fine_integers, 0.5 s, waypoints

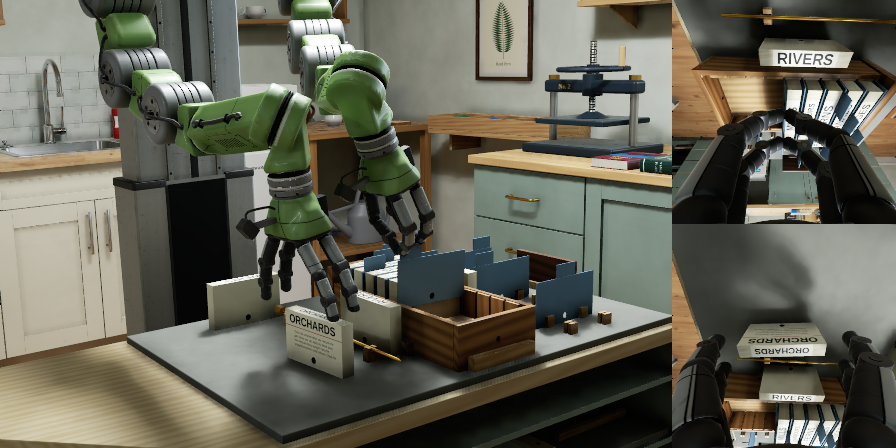R 602 -174 116, -1 14 -99, -100 -9 0, 126, tips 18 -74 147, 18 74 147, -18 74 146, -18 -74 146. L 607 5 171, -2 36 -93, -100 0 2, 0, tips 18 7 146, 18 -7 146, -18 -6 145, -18 5 145. Base. Camera 1606 -820 446, -81 56 -19, 57 82 -3
60241,-17384,11606,-22513,20494,1570,12610,1843,-7401,14687,1842,7363,14653,-1842,7397,14628,-1842,-7399,14623,60691,464,17054,-20278,20299,3965,0,1836,660,14622,1842,-657,14574,-1842,-593,14546,-1842,514,14521,0,0,0

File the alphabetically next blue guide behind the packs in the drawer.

60281,-18044,11627,-22524,20504,1557,12610,1842,-7393,14691,1842,7341,14721,-1842,7371,14638,-1842,-7370,14634,60739,465,13735,-20279,20278,4065,45,1843,-166,14196,1842,309,14128,-1842,431,14074,-1842,-531,14016,0,-6,-4
